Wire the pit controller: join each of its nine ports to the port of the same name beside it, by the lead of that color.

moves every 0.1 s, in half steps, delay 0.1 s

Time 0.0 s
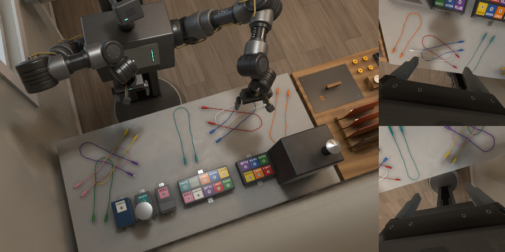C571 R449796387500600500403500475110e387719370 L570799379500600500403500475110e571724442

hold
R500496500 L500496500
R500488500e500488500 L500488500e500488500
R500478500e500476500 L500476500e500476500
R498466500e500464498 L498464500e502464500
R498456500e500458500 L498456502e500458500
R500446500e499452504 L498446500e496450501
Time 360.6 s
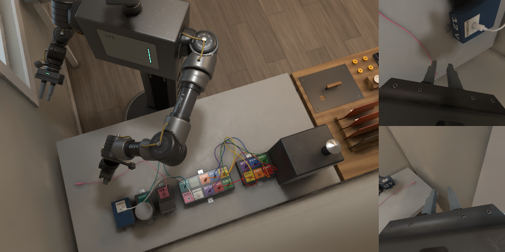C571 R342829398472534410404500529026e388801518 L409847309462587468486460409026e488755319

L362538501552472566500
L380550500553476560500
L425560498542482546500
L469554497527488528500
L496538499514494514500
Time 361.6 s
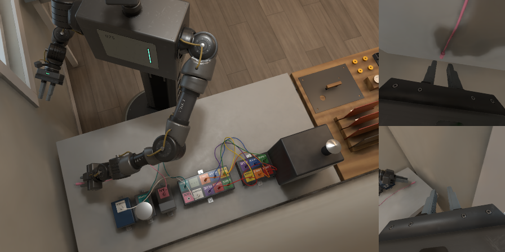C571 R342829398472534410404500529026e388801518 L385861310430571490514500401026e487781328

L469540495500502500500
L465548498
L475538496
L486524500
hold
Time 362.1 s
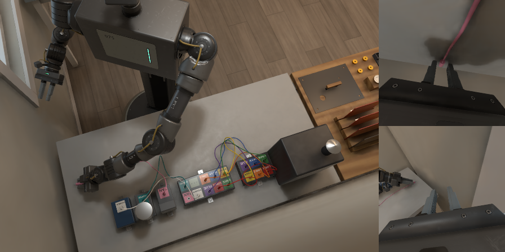C571 R342829398472534410404500530026e388801518 L379870309430571491513500401026e476786336

hold
L502500500500500500474
hold
hold
hold
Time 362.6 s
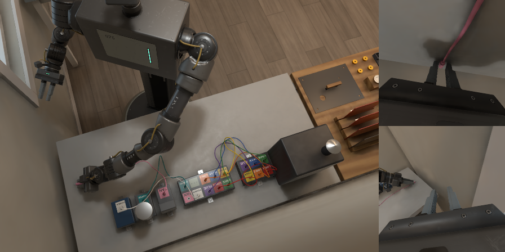C571 R342829398472534410404500529026e388801518 L379870309430571491513500401011e476787336

hold
hold
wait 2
L500474500
L502448500500498500500
L516418499508488501500
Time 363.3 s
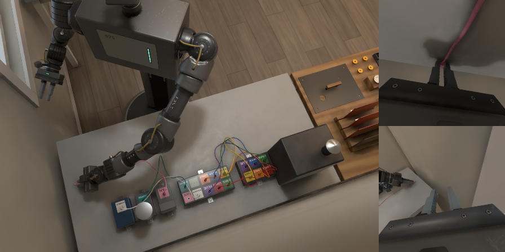C571 R342829398472534410404500529026e388801518 L379869309430571491513500401011e477786336

L537412504518476501500
L572424506533454503500
L599448512545436505500
L618468513552422507500e628518478
L622478512552418509500
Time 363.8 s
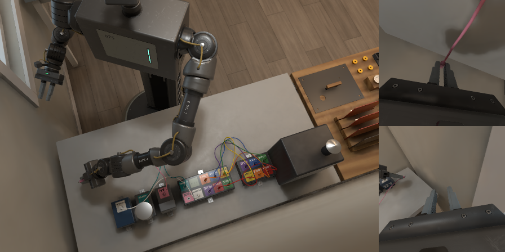C571 R342829398473534410404500529026e388801518 L391851310433572485541520411011e498779324

L624482514553416511500
L624484516551416514500
L627484517549414516500
L625484518546414519500
L625484518544414523500
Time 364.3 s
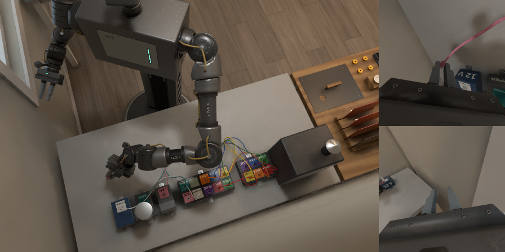C571 R342829398473534410404500529026e388801518 L425845314441575470581556482011e532787326

L625486518545414525500e603508533
L624486514543414527500e599498534
L621486508541414530500e595492535
L619490498538414532500e596490539
L615490487536414534500
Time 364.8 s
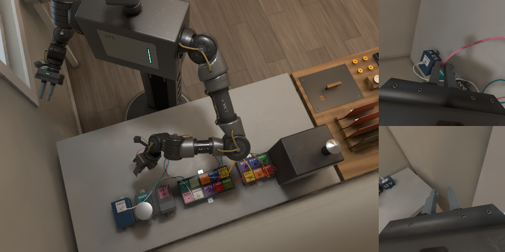C571 R342829398472534410404500529026e388801518 L455840317451576457551565556011e557787335

L611492473535414537500
L609492461533414539500
L603494450529416540500
L600494441525416542500
L599494435524416547500
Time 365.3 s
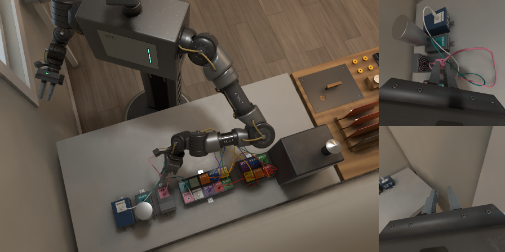C571 R342829398472534410404500529026e388801518 L482838308462575446476548584011e577781346

L597494435522418547500
L595502437520418549500e546472535
L582516444516424548500e534484531
L556548460511438539500
L529574479507456527500
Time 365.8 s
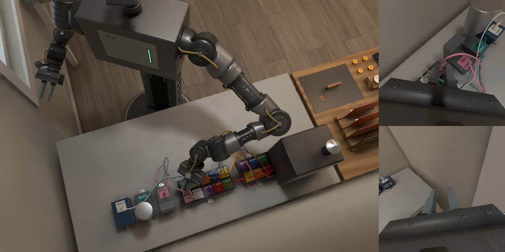C571 R342829398472534410404500529026e388801518 L503839293472572437417515554011e587776353

L509578494505474517500
L500562500502486510500
L498544502
L496532503
L498518502500500500500
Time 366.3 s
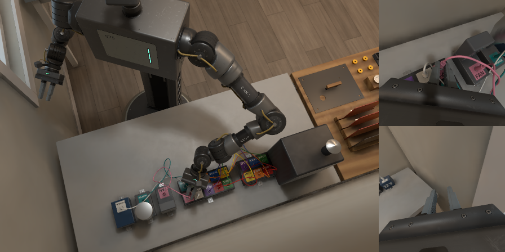C571 R342829398472534410404500529026e388801518 L507854291476571434406500534011e585785357

hold
hold
hold
L500506500
L500516502
L500526502
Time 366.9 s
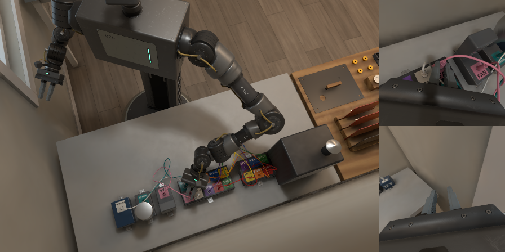C571 R342829398472534410404500529026e388801518 L507856291476570433406500534011e584786358

L500530502
L500532500
hold
L500526502
hold
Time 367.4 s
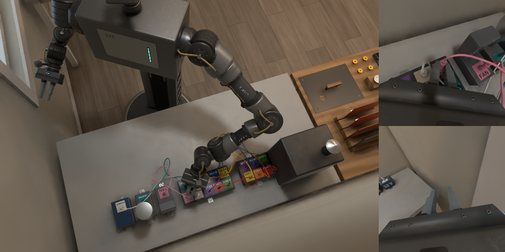C571 R342829399472534410404500529026e388801518 L507858291476569432406500534011e584788359

hold
L500510502
L500498502
L500496502
hold
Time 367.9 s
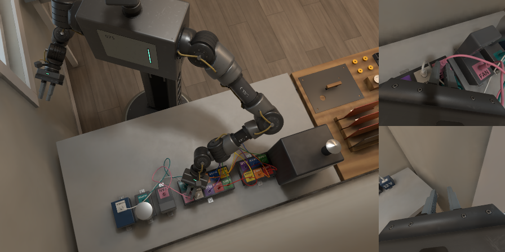C571 R342829398472535410404500530026e388801518 L507858291476571434406500534011e584787358

hold
L498498500500500500510
L498498500500500500515
hold
L500500502
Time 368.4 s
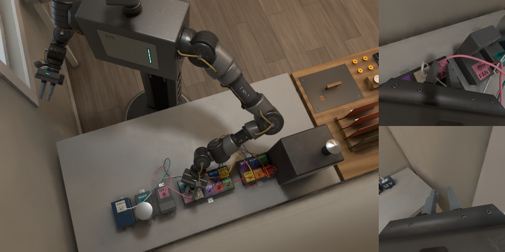C571 R342829398472534410404500529026e388801518 L507858291476571434406500534026e584787358

hold
L501500504
L505484515
L511464529
L515432542e538448508
L516408544500504500534
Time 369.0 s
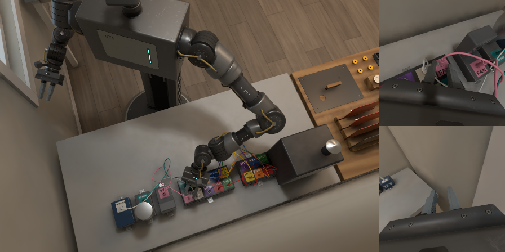C571 R342829398472534410404500529026e388801518 L508853295476571434406500534026e588782360

L508384533500514500500
L497372517502526500500
L488366498502538498500
L482368487502546498500
L479372483502548500500
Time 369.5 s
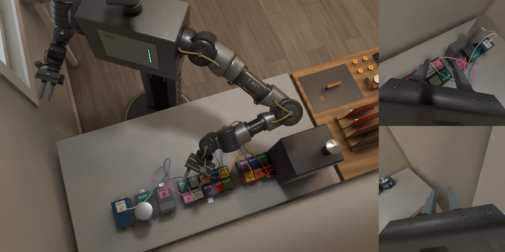C571 R342829398472534410404500530026e388801518 L508826300466571438413500548060e595765358

L479380485502546500500
L484404489500538500500
L488434492498526502500
L493468495
L497488496500504502500
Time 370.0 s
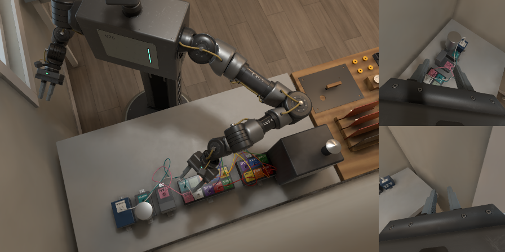C571 R342829398472534410404500529026e388801518 L504801297447571453434500575060e597753356

hold
L500500500
hold
hold
hold
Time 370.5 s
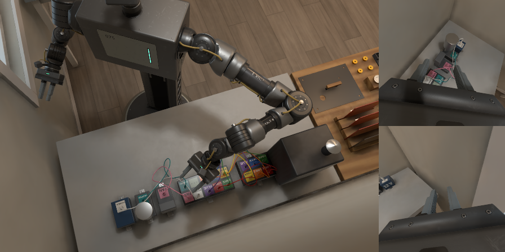C571 R342829398472534410404500529026e388801518 L504799297446571454435500576060e597752356

hold
hold
hold
hold
hold
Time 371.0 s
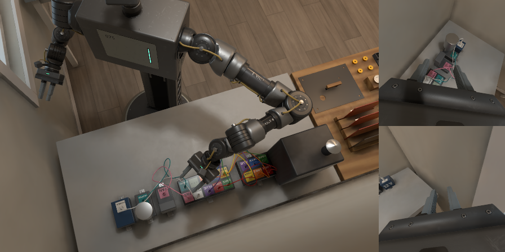C571 R342829398472534410404500529026e388801518 L504799297446571454435500576060e597752356

done
